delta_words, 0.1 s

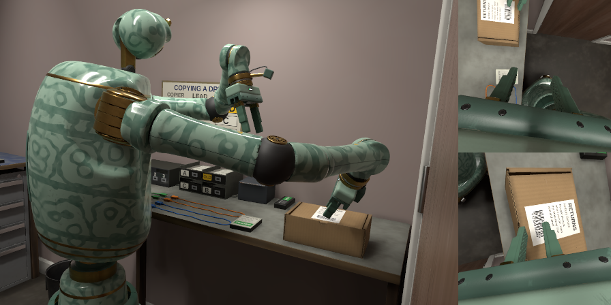R 289 296 942, -21 81 55, 42 -43 80, 26. L 70 91 1001, 28 92 -27, -59 -6 -80, 56. Base. Camera 410, 1 16 99, 100 -5 0

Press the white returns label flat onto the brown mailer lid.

R left 1 up 11 near 2 tipaway 0 L right 0 B500500500
